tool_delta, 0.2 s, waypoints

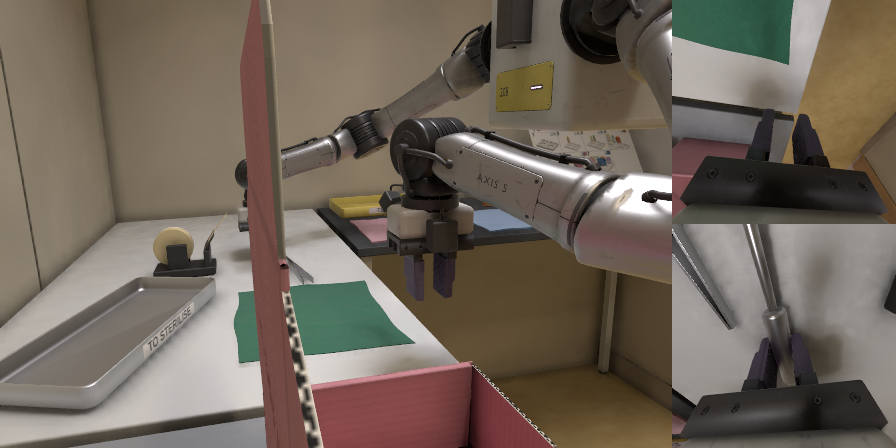R -184 290 1086, 0 100 0, -97 0 -25, 21. L 111 211 583, 0 100 0, 98 0 20, 26. Base. Camera 313, -1 21 98, 100 3 0

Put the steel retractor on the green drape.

R517494471500500500480 L500500500
